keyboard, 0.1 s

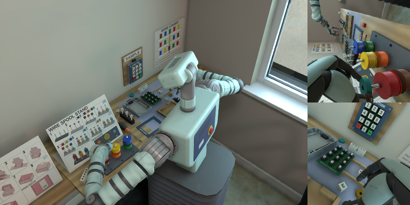R 136 1350 1610, -22 95 -22, -72 -1 70, 30, tips 13 10 105, 13 68 106, 5 37 63. L -261 1307 1068, -46 80 40, -66 0 -75, 18, tips 13 -19 104, 13 -60 106, 6 -37 55. Base. Camera 1441, 0 67 74, 100 0 0

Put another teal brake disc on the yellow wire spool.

R> d19 f2 w14 e1 L> x15
